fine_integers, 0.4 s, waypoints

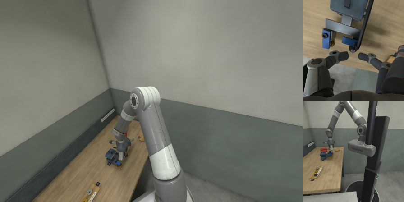R 521 91 109, 0 0 -100, 81 -58 0, 25, tips 0 -25 158, 30 125 157, 0 23 161, -30 125 157. Base. Camera 18 115 937, 73 -39 -56, -47 -88 0
52137,9111,10860,-27956,-14315,2,2475,0,-2528,15835,3034,12470,15689,0,2277,16058,-3034,12457,15696,0,0,0

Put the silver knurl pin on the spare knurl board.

52126,9011,8946,-27766,-14680,4,2498,0,-2514,15840,3034,12477,15682,0,2346,16047,-3034,12416,15746,2,0,4
